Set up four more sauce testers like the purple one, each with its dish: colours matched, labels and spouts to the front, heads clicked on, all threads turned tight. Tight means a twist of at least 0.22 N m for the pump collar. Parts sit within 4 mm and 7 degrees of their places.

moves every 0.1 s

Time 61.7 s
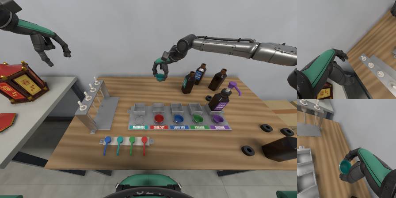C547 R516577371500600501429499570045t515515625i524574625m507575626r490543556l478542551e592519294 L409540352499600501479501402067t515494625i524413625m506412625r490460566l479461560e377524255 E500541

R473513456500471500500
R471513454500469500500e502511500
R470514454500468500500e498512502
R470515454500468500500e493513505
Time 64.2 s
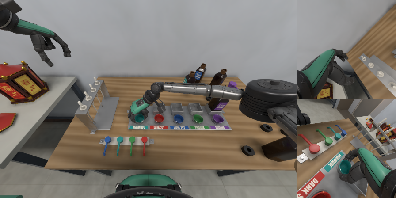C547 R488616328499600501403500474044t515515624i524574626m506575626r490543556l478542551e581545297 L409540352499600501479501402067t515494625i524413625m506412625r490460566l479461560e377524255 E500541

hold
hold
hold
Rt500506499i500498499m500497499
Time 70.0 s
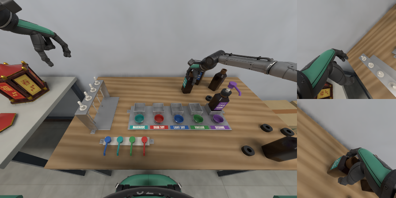C547 R573595392499600501492499600075t515502624i523592626m506592625r490540566l478539559e601527289 L409540352499600501479501402067t515494625i524413625m506412625r490460566l479461560e377524255 E500541

hold
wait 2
Rt500506500i500495500m500494500
Rt500512500i500490500m500489500
Rt500512500i500489500m500488500
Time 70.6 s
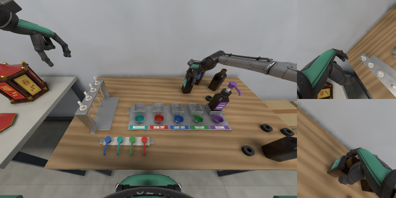C547 R573595392499600501492499600064t515508624i523586626m506586625r490540566l478539559e601527289 L409540352499600501479501402067t515494625i524413625m506412625r490460566l479461560e377524255 E500541

Rt500511500i500489500m500489500
Rt500501500i500501500m500500499
Rt500510499i500498499m500498499r500500498l501500499
Rt501519497i499494499m500494498r500500497l501500497
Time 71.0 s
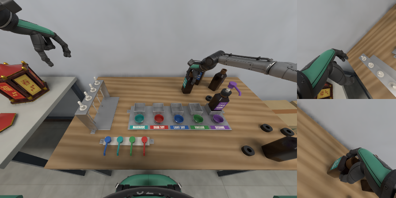C547 R573595392499600501492499600055t515513624i524582625m506582625r490540565l479539559e601527289 L409540352499600501479501402067t515494625i524413625m506412625r490460566l479461560e377524255 E500541

Rt501522497i499491499m500490498
Rt502523496i499487499m500486498r500500497l501500497
Rr500500497
Ri499487499r500500497l500501498
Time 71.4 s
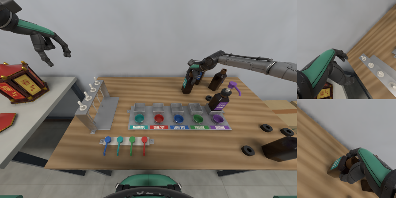C547 R573595392499600501492499600053t515514624i524581625m507581625r490540561l479539555e601527289 L409540352499600501479501402067t515494625i524413625m506412625r490460566l479461560e377524255 E500541

Rt501523496r500500497l500500498
R500495499
R500487500r500501497l500501498
R495476498500498500500
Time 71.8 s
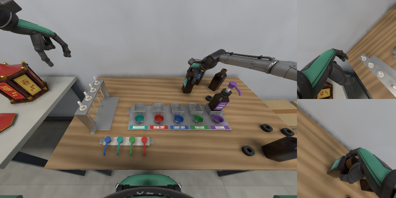C547 R573593392499600501491499600053t515514624i523581625m507581625r491541558l479540553e601526288 L409540352499600501479501402067t515494625i524413625m506412625r490460566l479461560e377524254 E500541

R486467493500494500500
R474464485500488500500r499501499l500501499
R464468479500482500500e507487493
R456475475500478500500e505490495
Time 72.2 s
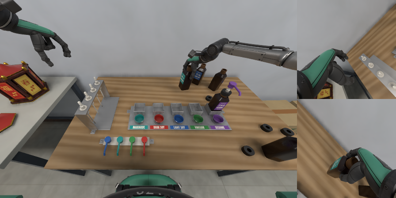C547 R561580385500600501472499596053t515514624i523581625m507581625r490542557l478541551e604522286 L409539352499600501479501402067t515494625i524413625m506412625r490460566l479461560e377524255 E500541

R453482474500476500500r500502499e502494498
R452486473500476500500e500497500
R451489472500475500500e497499503
R450492472499475500500e495502504
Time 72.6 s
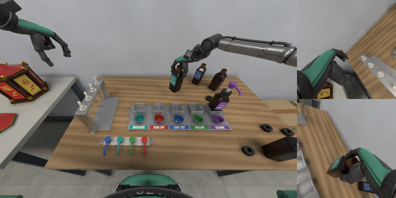C547 R542575374500600502442499581053t515514624i523581625m507581625r490543556l478541551e604520285 L409539352499600501479501402067t515494625i524413625m506412625r490460566l479461560e377524255 E500541

R450494472499475500500e492500506
R450495472500476501500
R450495472500475500500
R451496472499475500500
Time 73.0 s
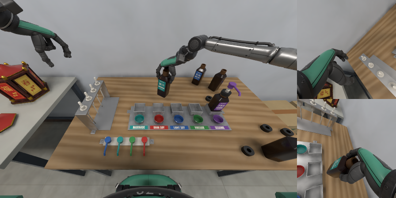C547 R521574363501600501417500556053t515514624i523581625m507581625r490543556l478541551e600521289 L409540352499600501479501402067t515494625i524413625m506412625r490460566l479461560e377524255 E500541

R451497472499475500500
R451499472500476500500e479503514
R450500472500476500500e475503515
R452503473500476500500e474505514
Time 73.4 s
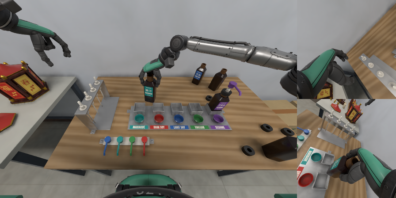C547 R501574352501600501403500524053t515514624i523581625m507581625r490543556l478541551e591522294 L409539352499600501479501402067t515494625i524413625m506412625r490460566l479461560e377524255 E500541

R455506475500477501500e470508515
R464511479500482500500
R476512486500489500500
R489511493500494500500
